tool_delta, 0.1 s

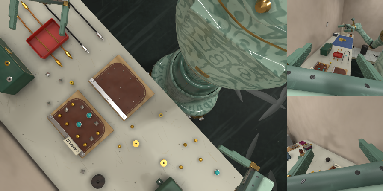R -272 651 242, -10 7 -99, -99 -14 9, 110. L 143 597 -110, -84 7 54, 54 13 83, 110. Base. Camera 1125, -1 99 10, 100 1 0

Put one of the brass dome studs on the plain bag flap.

R500500500500500500500 L495498502501500499500 B500500500
